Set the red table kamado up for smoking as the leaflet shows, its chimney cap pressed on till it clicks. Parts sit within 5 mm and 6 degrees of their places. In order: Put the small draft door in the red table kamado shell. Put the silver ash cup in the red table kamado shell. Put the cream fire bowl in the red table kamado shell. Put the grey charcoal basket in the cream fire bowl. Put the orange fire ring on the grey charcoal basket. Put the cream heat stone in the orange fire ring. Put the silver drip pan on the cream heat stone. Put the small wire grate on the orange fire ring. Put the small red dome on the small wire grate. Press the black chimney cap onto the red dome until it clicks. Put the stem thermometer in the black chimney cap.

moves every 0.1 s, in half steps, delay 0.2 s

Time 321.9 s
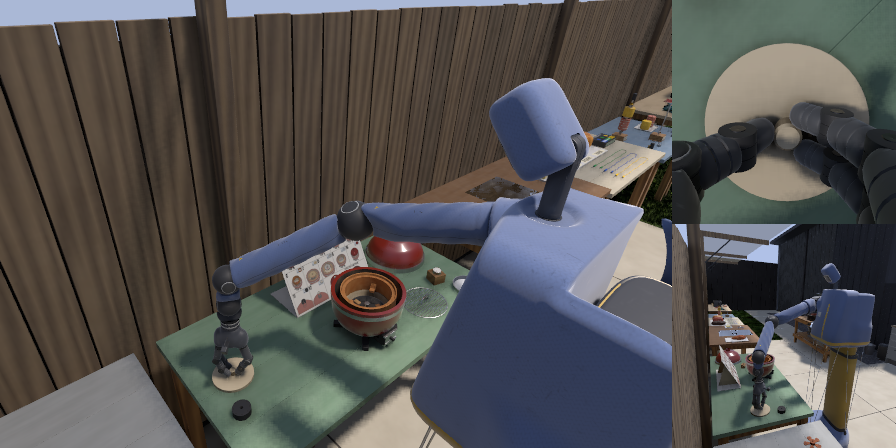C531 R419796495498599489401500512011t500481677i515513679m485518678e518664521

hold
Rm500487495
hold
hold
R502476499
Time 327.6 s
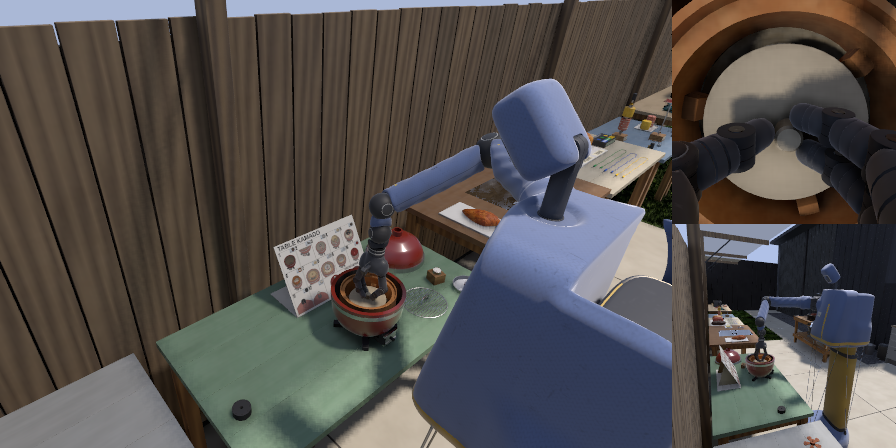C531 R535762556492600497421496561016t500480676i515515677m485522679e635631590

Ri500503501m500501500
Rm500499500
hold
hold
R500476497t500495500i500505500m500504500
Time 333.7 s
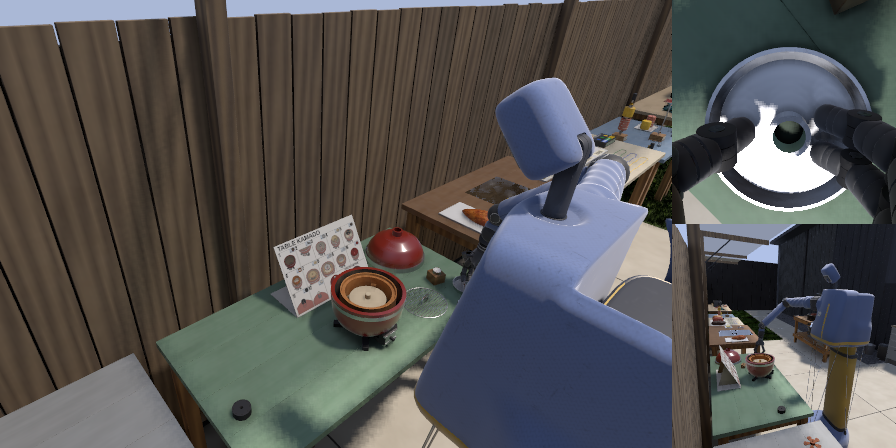C531 R653798622483599500502501600042t500467676i515532678m485532678e718635560

Rt500505500i500495500m500495500
Rt500505500i500495500m500495500
Rt500505500i500495500m500495500
R500496497t500505500i500495500m500495500
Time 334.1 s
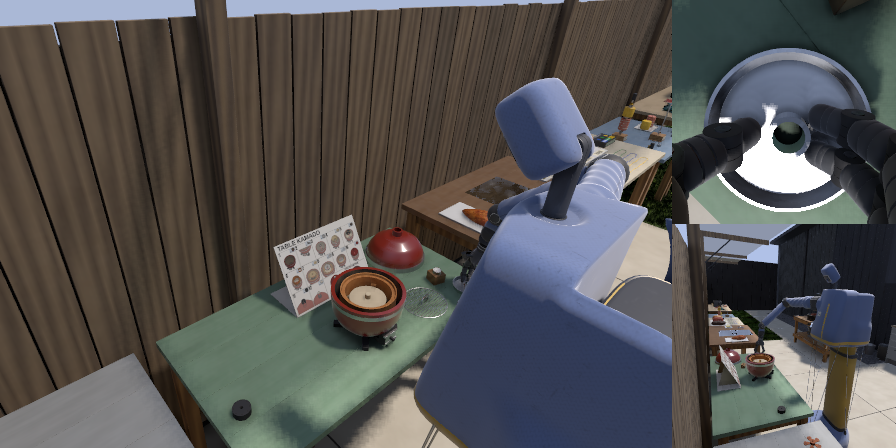C531 R653798622483599500502500600032t500472676i515527678m485527678e718635560

Rt500505500i500495500m500499500
Rt500499500i500495500
Rt500503499i500498499m500497499
Rt500507497i500496498m500493498
Rt500510497i500496498m500493498
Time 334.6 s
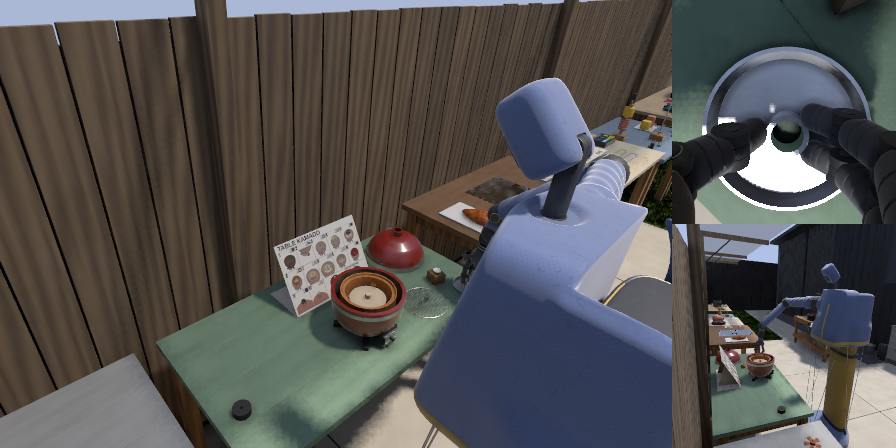C531 R653798622483599500502500600024t500475677i515521678m485524678e718635560

Ri500495498
Rm500493498
Ri500494498
hold
Rt500509497m500492498
R500492497
R500474497
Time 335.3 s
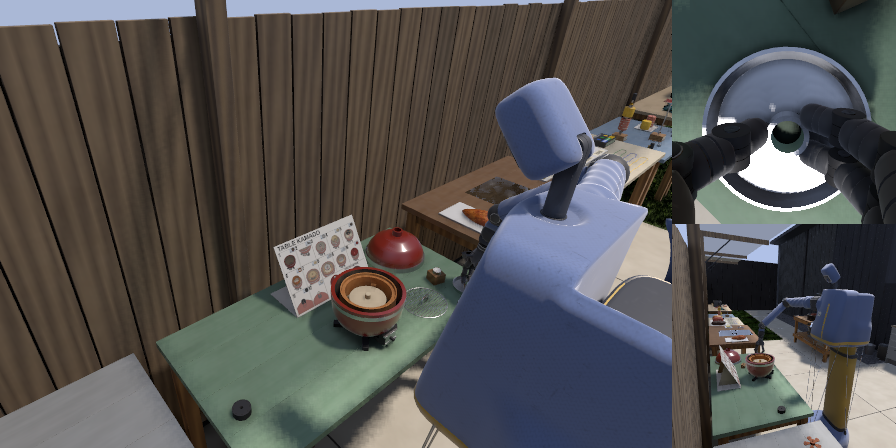C531 R653798622483599500502500600022t500477676i515521678m485523678e718635560

R497452497i500493498
R496426495500498500500t500510497
R488406492500494500500t500510496m500491497
R477402485500488500500t500511496i500492498m500490497
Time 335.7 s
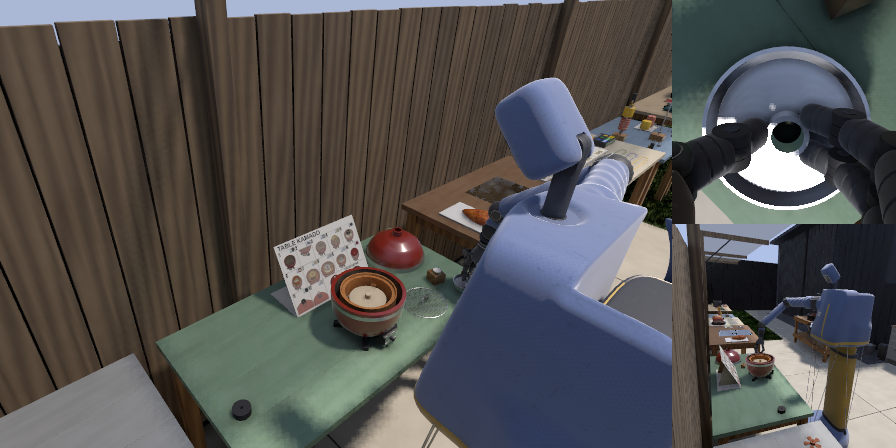C531 R653791622483599500502500600021t500477676i515521678m485523678e723633557

R462402479499482498500i500492497
R446412472499480498500
R431422463499482498500
R422436455499482498500
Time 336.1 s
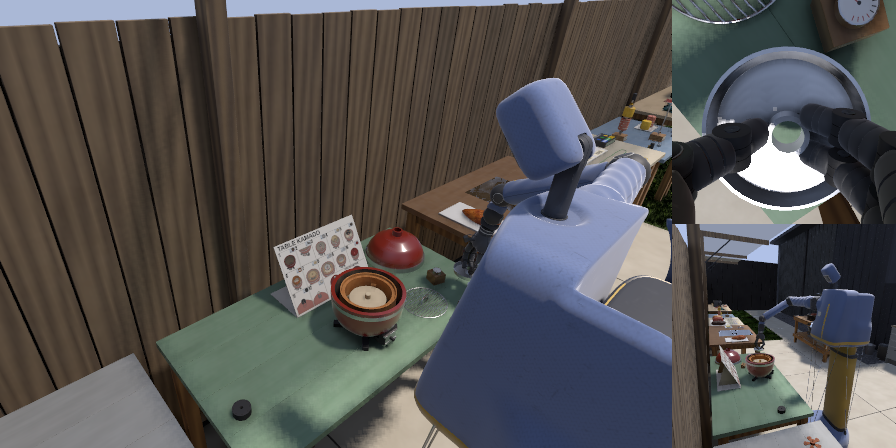C531 R647771619483599499492499600021t500478676i515521678m485523678e728630552

R414450452499480498500
R410460450499480498500
R409466448499480498500e458494540
R409468448499480498500e454492538
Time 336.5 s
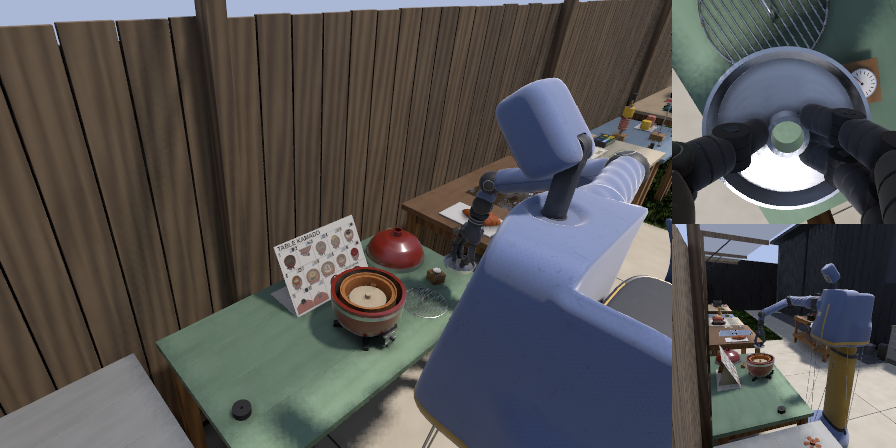C531 R632759610484599497480499598021t500478676i515521678m485523678e726630554

R407466449500482500500e450490541
R411468448498482501500e449494539
R411466448498480501500
R410468447497480500500
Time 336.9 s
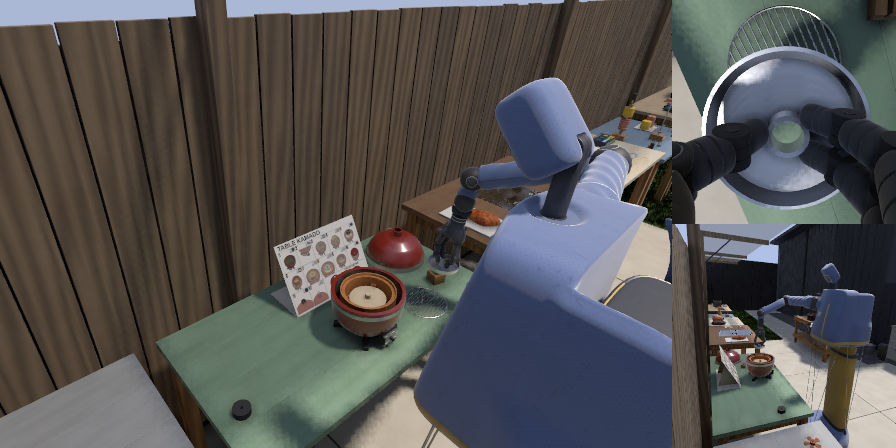C531 R609752598486599495464500593021t500478676i515521678m485523678e713627564

R409468448499482498500
R409468448500482500500
R410468447498480501500e431486539
R409466448498480501500
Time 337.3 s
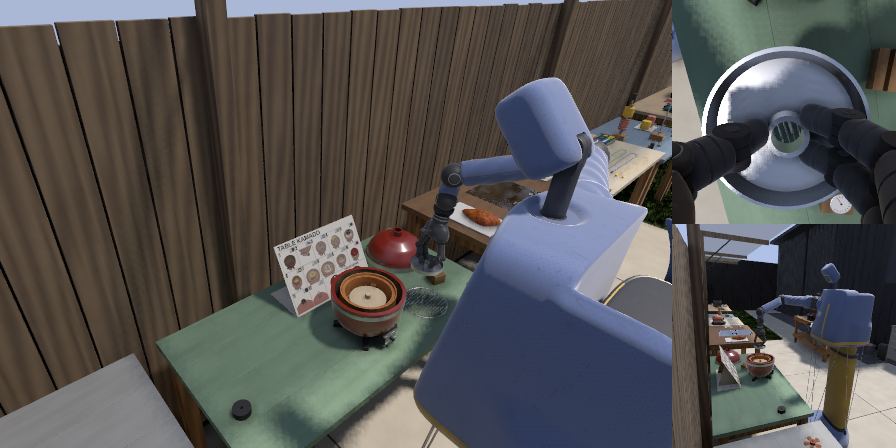C531 R589745587487599493451500587021t500478676i515521678m485523678e699626573

R409466448498482501500
R410468447498482501500
R410468447498480501500e413486530
R410468447498482501500e412480528
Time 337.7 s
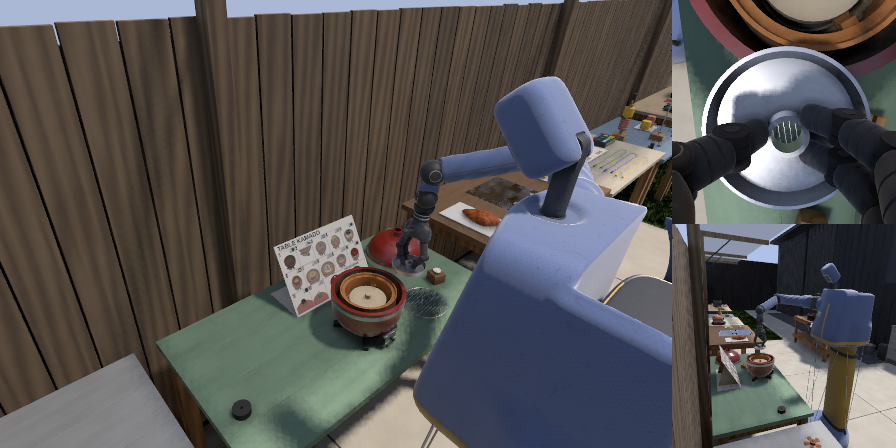C531 R569739576488599490439501579021t500478676i515520678m485523678e681624581

R410468450498482501500
R409472448498480501500
R411484448498482501500e409498518
R430516459500486503500e424504511
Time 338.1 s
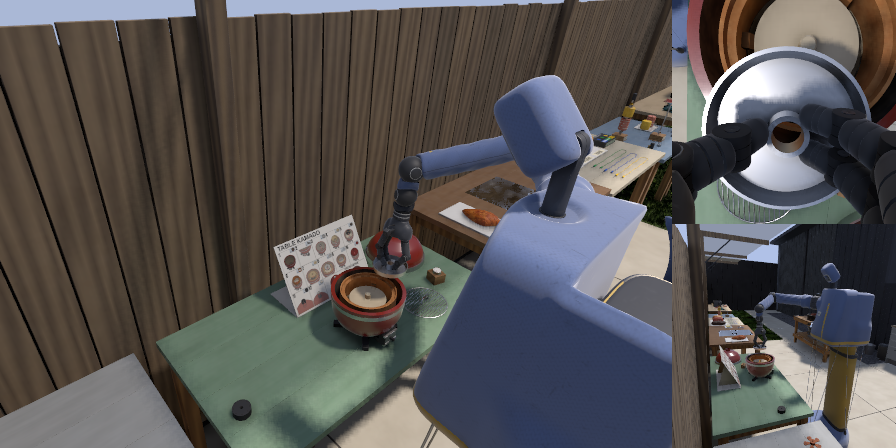C531 R549732565489599487428501569021t500478676i515520678m485523678e659620587

R452546470500488503500e444522507
R476550483
R492542494
R503524497
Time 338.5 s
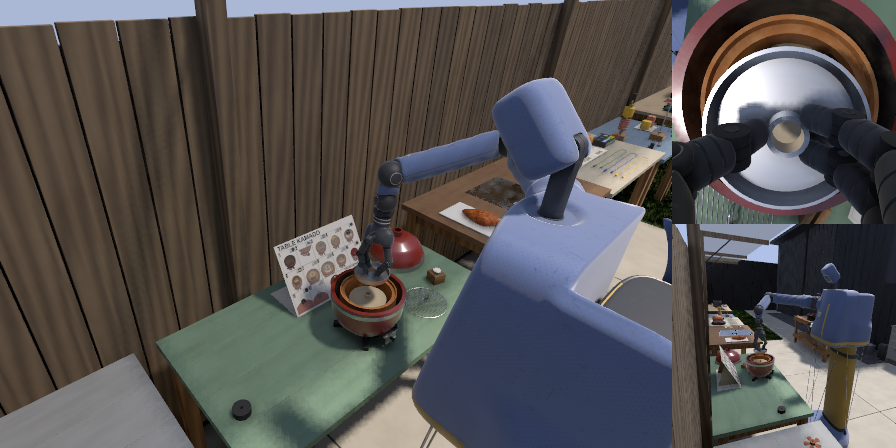C531 R535738557490598486421501561021t500478676i515520678m485523678e645623589

hold
hold
hold
R499516496504500499500
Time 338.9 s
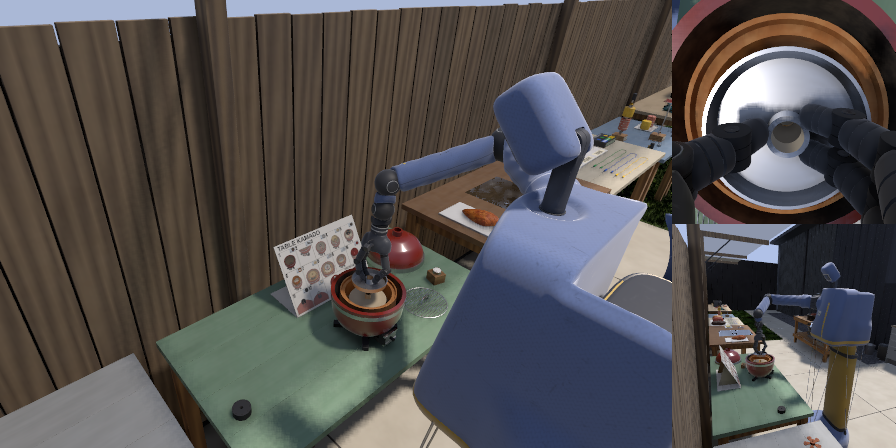C531 R535743557490598486421501561021t500478676i515520678m485523678e645625589

R499536496506498498500
R499546496506498498500
R499546496504500499500
R499536496
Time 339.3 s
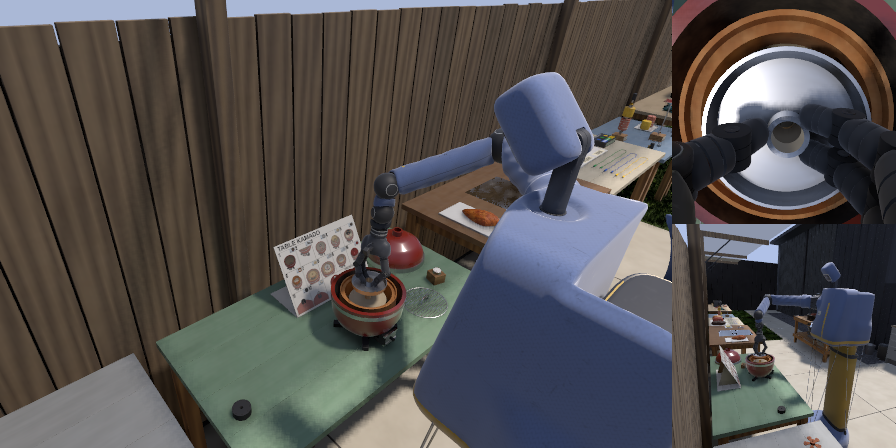C531 R535748557491599488420500560021t500478676i515520678m485523678e642628590

R502524496
R500518497
R500518497
R500520497
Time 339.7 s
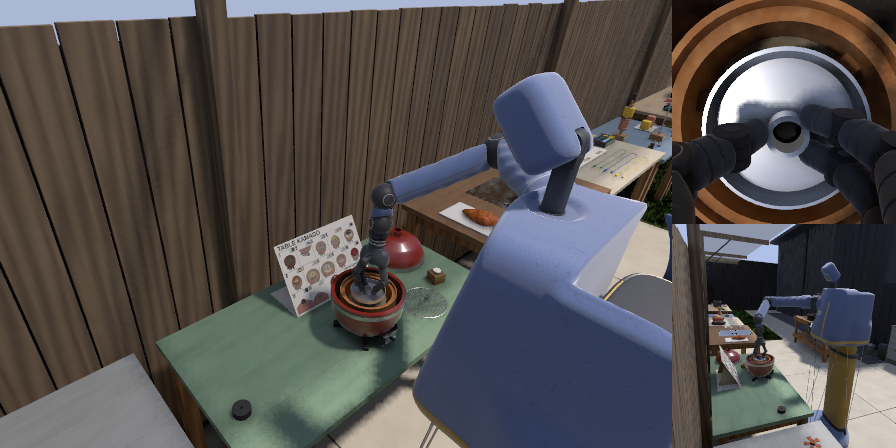C531 R535756557491599490420499561021t500478676i515520678m485522678e640632589

R500518497t500508497i500494498m500492497
Rt500503499i500498499m500497499
Rt500499500i500501500m500501500
Rt500498500i500502500m500502500
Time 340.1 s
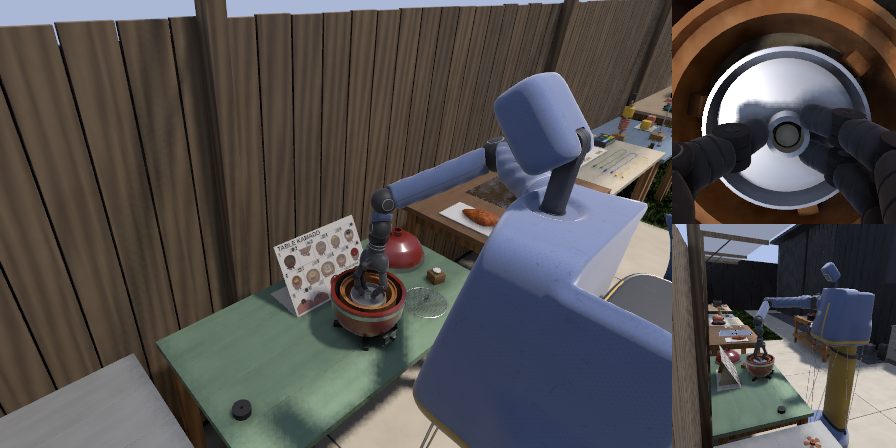C531 R535760557491599489420499561021t500478676i515520678m485522678e640635589

Rt500497500i500503500m500503500
Rt500496500i500504500m500504500
R500498497t500489500i500511500m500510500
Rt500491500
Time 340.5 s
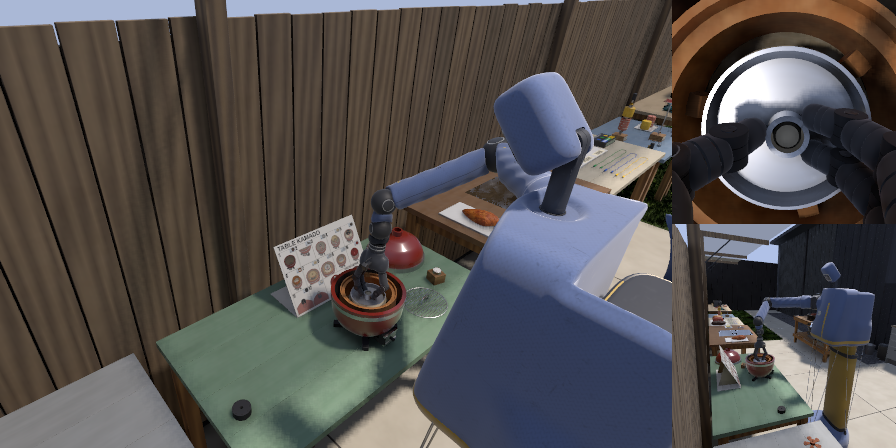C531 R535760557491599490420499561027t500475676i515523678m485525678e640635589

Rm500506500
hold
Rt500499500
hold
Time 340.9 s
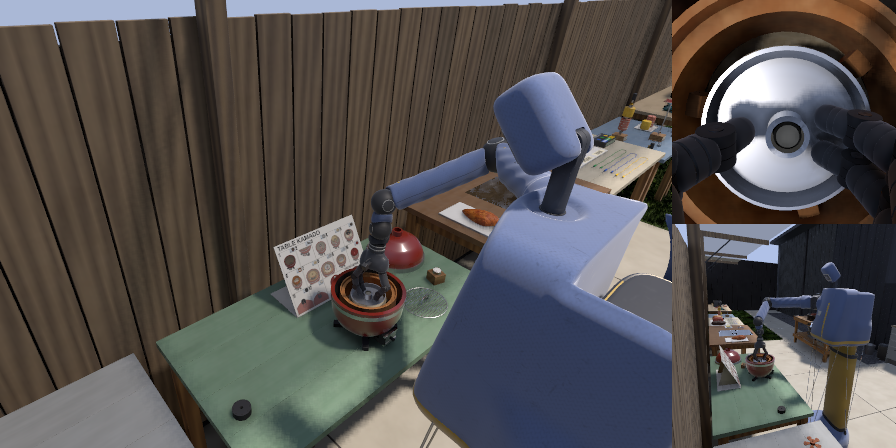C531 R535761557491599490420499561046t500465676i515533678m485534678e640635589

hold
R500476497t500505500i500496500m500495500
R502454499502500499500
R508432501506500501500i500496500m500495500
R522418505510502502500i500499500
